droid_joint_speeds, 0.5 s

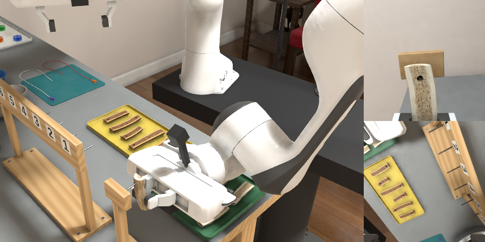R joints 129 -66 -71 96 -63 100 -184, 633 -196 363, 5 5 -100, 85 -53 2, 80. L joints 12 40 24 114 -159 79 -29, 700 13 133, 98 -10 17, -9 -99 -7, 21. Camera 1029 367 609, -63 -53 -56, -64 76 0

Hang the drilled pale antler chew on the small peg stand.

[0.00, 0.00, 0.00, 0.00, 0.00, 0.00, 0.00, 0.00, 0.00, 0.01, 0.00, -0.02, -0.01, -0.01, 0.00, 1.00]
